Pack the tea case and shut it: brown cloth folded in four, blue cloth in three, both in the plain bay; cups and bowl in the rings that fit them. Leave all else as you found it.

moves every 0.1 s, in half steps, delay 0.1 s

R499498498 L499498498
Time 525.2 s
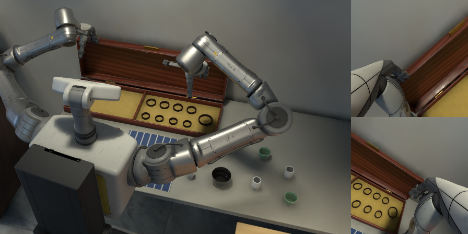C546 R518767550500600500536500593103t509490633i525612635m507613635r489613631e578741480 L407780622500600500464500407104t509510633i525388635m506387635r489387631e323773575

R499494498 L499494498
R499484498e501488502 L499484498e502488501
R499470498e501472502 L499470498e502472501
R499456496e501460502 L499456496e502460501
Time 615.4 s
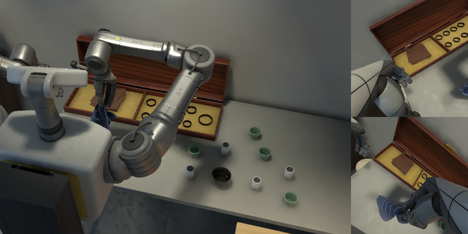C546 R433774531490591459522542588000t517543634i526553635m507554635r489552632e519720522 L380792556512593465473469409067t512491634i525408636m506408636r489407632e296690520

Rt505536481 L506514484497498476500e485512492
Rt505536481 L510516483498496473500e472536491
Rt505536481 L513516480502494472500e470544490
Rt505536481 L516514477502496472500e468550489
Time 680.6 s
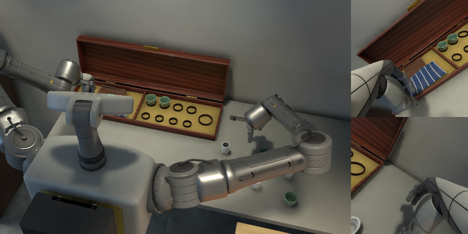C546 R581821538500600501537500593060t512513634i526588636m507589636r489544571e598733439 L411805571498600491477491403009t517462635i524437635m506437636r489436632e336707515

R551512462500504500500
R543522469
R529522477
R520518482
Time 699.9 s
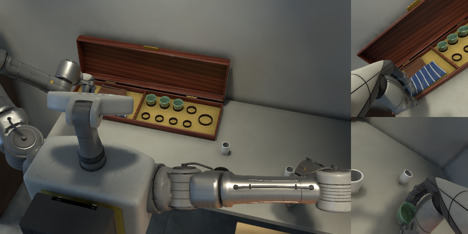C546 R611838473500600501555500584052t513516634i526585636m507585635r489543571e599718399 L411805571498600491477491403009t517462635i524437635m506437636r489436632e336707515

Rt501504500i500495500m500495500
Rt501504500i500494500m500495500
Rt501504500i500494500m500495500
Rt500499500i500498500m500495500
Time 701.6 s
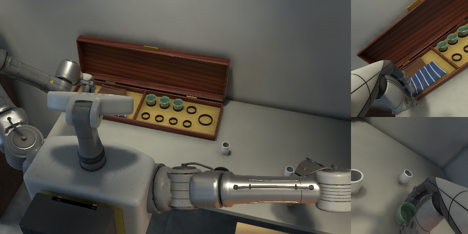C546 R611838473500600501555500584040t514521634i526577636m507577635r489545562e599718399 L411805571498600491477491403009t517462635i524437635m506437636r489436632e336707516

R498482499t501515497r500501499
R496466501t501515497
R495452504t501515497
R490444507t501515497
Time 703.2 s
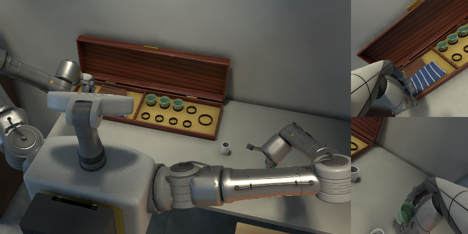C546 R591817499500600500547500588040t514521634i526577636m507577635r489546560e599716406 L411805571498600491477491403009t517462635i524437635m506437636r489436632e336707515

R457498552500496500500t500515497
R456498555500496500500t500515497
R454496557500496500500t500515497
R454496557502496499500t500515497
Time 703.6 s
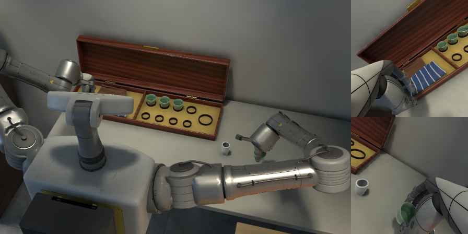C546 R581817512500600500544500590040t514521634i526577636m506577635r489546560e601723420 L411805571498600491477491403009t517462635i524437635m506437636r489436632e336707515

R452498558502494499500t500515497
R453498560t500515497
R453498560500496500500t500515497
R451498560500496500500t500515497
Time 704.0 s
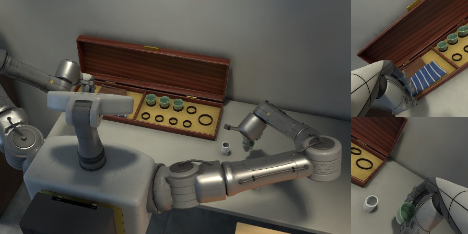C546 R572817524500600500541500591040t514521634i526578636m506577635r489546560e600726430 L411805571498600491477491403009t517462635i524437635m506437636r489436632e336707515

R451496560502494499500t500515497
R453498560t500515497
R453498560500496500500t500515497e476516574
R451498560500496500500t500515497
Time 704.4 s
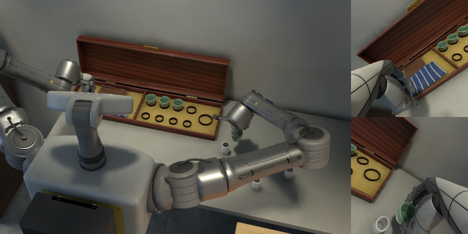C546 R561818539500600500538500593040t514521634i526578636m506577635r489546560e595732447 L411805571498600491477491403009t517462635i524437635m506437636r489436632e336707515

R451498560502494499500t499515497
R453498560t499515497
R453496560502496499500t499515497
R452498558500496500500t499515497
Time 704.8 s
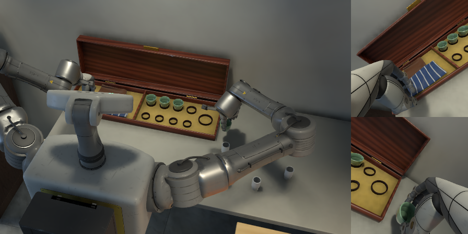C546 R552818551500600500535500594040t514521634i526578636m506577635r489546560e591734458 L411806571498600491477491403009t517462635i524437635m506437636r489436632e336707516

R454498557500496500500t499515497
R456498557502496499500t499515497
R456498555502494499500t499515497
R456498555t499515497
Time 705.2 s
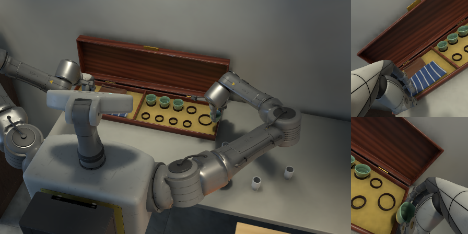C546 R541818565500600500531500595040t514521634i526578636m506577635r489546560e581738473 L411806571498600491477491403009t517462635i524437635m506437636r489436632e336707516

R457498554502496499500t499515497
R459498554502496499500t499515497
R459498552502496499500t499515497
R460498549502496499500t499515497
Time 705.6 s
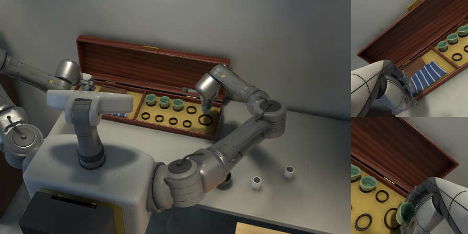C546 R533818576500600500529500596040t514521634i526578636m506577635r489546560e574740480 L411806571498600491477491403009t517462635i524437635m506437636r489436632e336707516

R462498547502494499500t499515497
R463502546t498515497
R463518546502496501500t498515497
R465534544502496501500t498515497
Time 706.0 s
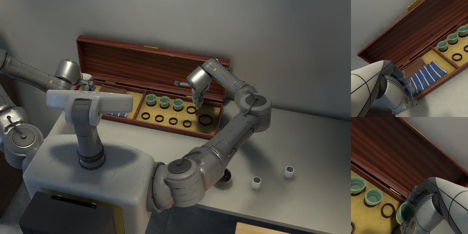C546 R524820588500600500525500597040t514521634i526577636m506577635r489546560e562744491 L410806571498600491477491403009t517462635i524437635m506437636r489436632e336707515

R476542532502496499500t498515497
R486540517t498515497
R495534504t498515497
R499526498t498515497
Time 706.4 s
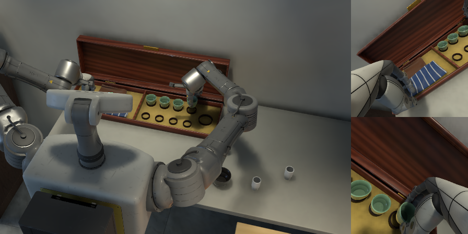C546 R520828593500600500524500597040t514521634i526577636m506577635r489546560e555749494 L410806571498600491477491403009t517462635i524437635m506437636r489436632e336707515

R501514498t498515497
Rt498515497
Rt498515497
Rt498515497
Rt498515497
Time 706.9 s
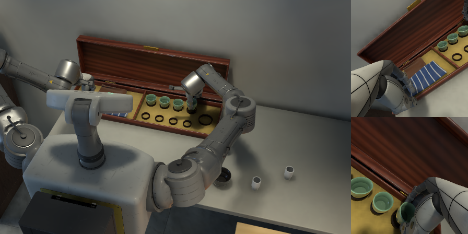C546 R520830593500600501524499597040t514521634i526577636m506577635r489546560e554751495 L410806571498600491477491403009t517462635i524437635m506437636r489436632e336707515

Rt498515497
Rt497515497
R503496497t497515497
Rt497515497
Rt497515497
R501498496t497515497
Rt497515497m501493498
R501500498t497515497
R501504498t497515497
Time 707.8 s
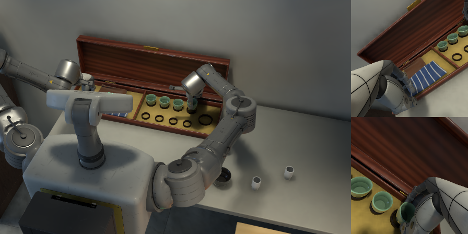C546 R520830593500600501524499597040t514521634i526577636m507577635r489546560e555751495 L410806571498600491477491403009t517462635i524437635m506437636r489436632e336707515

R501510498t497515497
R501514498t497515497
R501516498t497515497m499493498
R501516498t497515497
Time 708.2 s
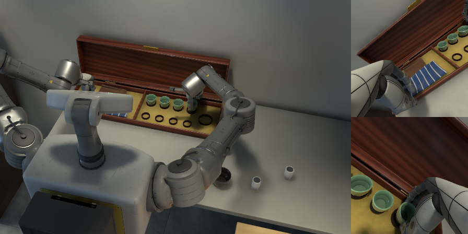C546 R521833593500600500524499597040t514521634i526577636m508577635r489546560e554753495 L410806571498600491477491403009t517462635i524437635m506437636r489436632e336707515

R499512498t497515497
R499508496t497515497
R501504496t497515497
Rt497515497
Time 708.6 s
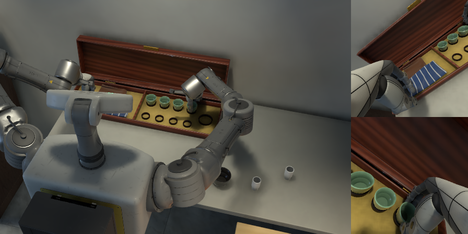C546 R520836593500600501524499597039t514521634i526577636m507577635r489546560e553754495 L410806571498600491477491403009t517462635i524437635m506437636r489436632e336707515

Rt497515497
Rt497515497
Rt497515497
Rt497515497
Rt497515497
R501502498498500501500t498508499i500496499m500497499
Rt500501500i500499500m500499500
Rt500499500i500501500m500501500
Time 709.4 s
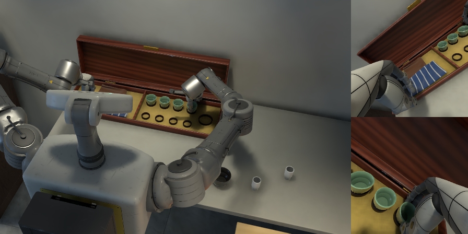C546 R520836593500600500524500597040t514521634i526577636m507577635r489546560e553754495 L410806571498600491477491403009t517462635i524437635m506437636r489436632e336707516

Rm500501500
Rt500499500i500501500m500501500
Ri500502500m500502500
Rt499495500i500505500m500505500
Rt499493500i500509500m500509500r500498505
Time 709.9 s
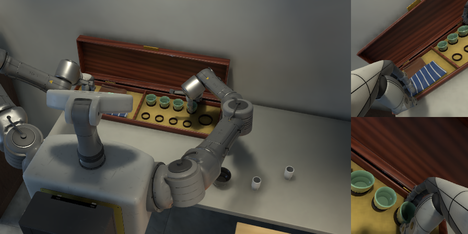C546 R521836593500600500524500597044t513519634i526579636m507579635r489546560e552754495 L410806571498600491477491403009t517462635i524437635m506437636r489436632e336707515

Rm500508500r500499506
Rt500497500r500499506
Rr500499506
Rr500499505
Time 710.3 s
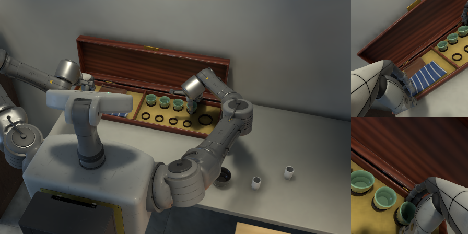C546 R521836593500600500524500597059t512513634i526588636m507588635r489545566e553754495 L410806571498600491477491403009t517462635i524437635m506437636r489436632e336707515

hold
hold
R501488496
R501472496
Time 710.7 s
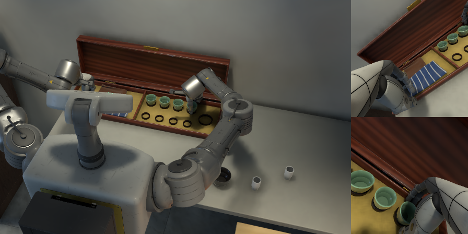C546 R521836593500600500524500597059t512513634i526588636m507588635r489544571e553754495 L410806571498600491477491403009t517462635i524437635m506437636r489436632e336707515

R504454493
R504442486
R514440471
R524446453
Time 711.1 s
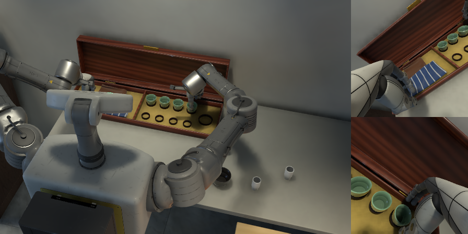C546 R521828592500600500524500597059t512513634i526588636m507588635r489544571e556749494 L410806571498600491477491403009t517462635i524437635m506437636r489436632e336707515

R533462440
R535482435
R537494433
R536498431
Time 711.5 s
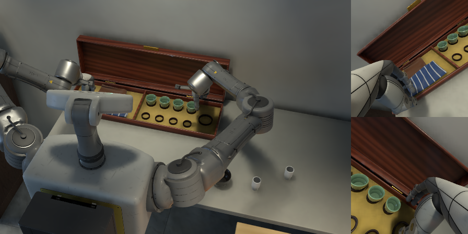C546 R528820579500600501524499597059t512513634i526588636m507588635r489544571e571741484 L410805571498600491477491403009t517462635i524437635m506437636r489436632e336707515

R537498429
R539498426
R540498424
R542498421
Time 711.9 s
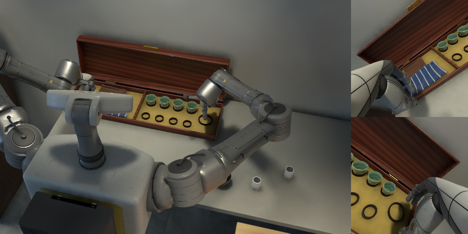C546 R536819565500600501524499597059t512513634i526588636m507588635r489544571e582738472 L411806571498600491477491403009t517462635i524437635m506437636r489436632e336707515

R542498423
R540500424
R540500424
R539500426
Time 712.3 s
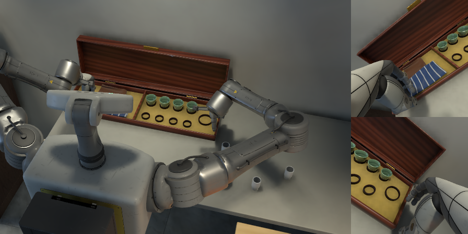C546 R544819551500600501524499597059t512513634i526588636m507588635r489544571e589736462 L411805571498600491477491403009t517462635i524437635m506437636r489436632e336707515

R537504433
R529510443
R522514454
R517514466
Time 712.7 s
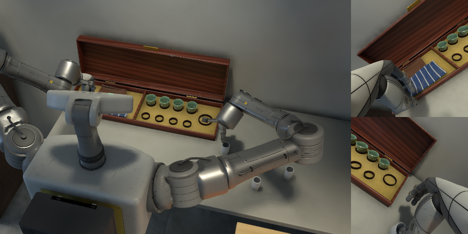C546 R552821535500600500524500597059t512513634i526588636m507588635r489544571e596733447 L411805571498600491477491403009t517462635i524437635m506437636r489436632e336707516

R510508478
hold
hold
hold
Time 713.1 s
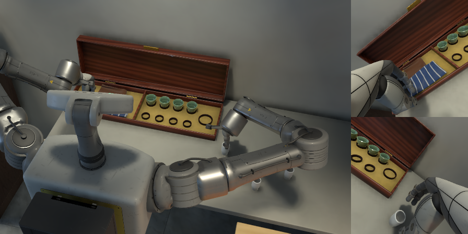C546 R554823532500600500524500597059t512513634i526588636m507588635r489544571e596733445 L411805571498600491477491403009t517462635i524437635m506437636r489436632e336707516

hold
hold
R498500501
hold
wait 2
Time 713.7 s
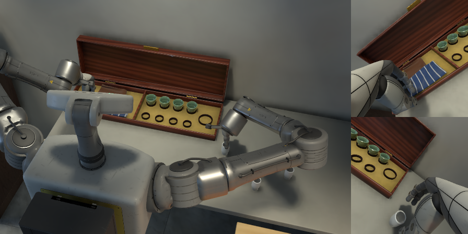C546 R554823532500600500524500597059t512513634i526588636m507588635r489544571e596733445 L411805571498600491477491403009t517462635i524437635m506437636r489436632e336707516

R498508499t501503500i499496500m500496500
R498520499t501505500i499495500m500495500
R500530500i500495500m500495500
R500536500t501504500i500496500m500496500
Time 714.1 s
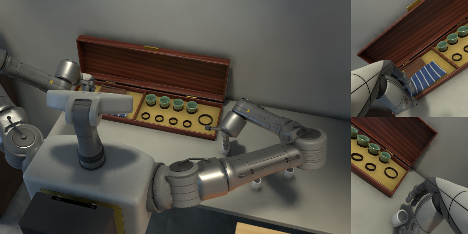C546 R553826532500600500524500597052t513516634i525584636m507584636r489544571e596735446 L411805571498600491477491403009t517462635i524437635m506437636r489436632e336707516

R499536498t500502500i500498500m500499500
R499532498t500506499i500496499m500496499r500500499
R499524498t500502500i500499500m500499500r500500501
R499518498t500503500i500498500m500498500r500499500
